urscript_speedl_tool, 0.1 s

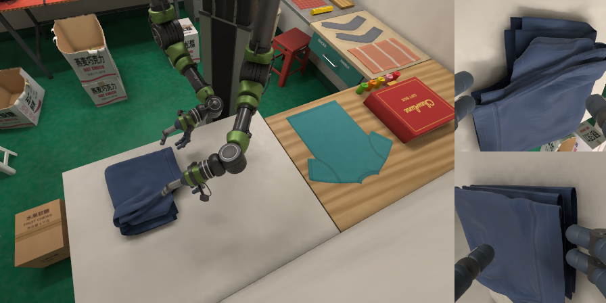R -198 772 476, -58 69 -42, 64 71 29, 62, tips 0 -40 146, 12 39 147, -12 39 147. L -127 713 249, -53 84 -11, -78 -53 -34, 96, tips 0 58 146, 12 -56 147, -12 -56 147. Base. Camera 865, 4 87 50, 100 -5 0

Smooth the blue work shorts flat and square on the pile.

speedl(in_tool([0.000, 0.000, 0.000, -0.05, 0.02, -0.01]), a=5) # right
rq_move(128) # right
set_thumb([0.000, 0.000, 0.000]) # right
set_index([0.000, 0.000, 0.000]) # right
set_middle([0.000, 0.000, 0.000]) # right
speedl(in_tool([0.004, 0.001, -0.001, 0.00, 0.00, 0.00]), a=5) # left
rq_move(58) # left
set_thumb([0.000, 0.000, 0.000]) # left
set_index([0.000, 0.000, 0.000]) # left
set_middle([0.000, 0.000, 0.000]) # left
set_base([0.000, 0.000, 0.00])
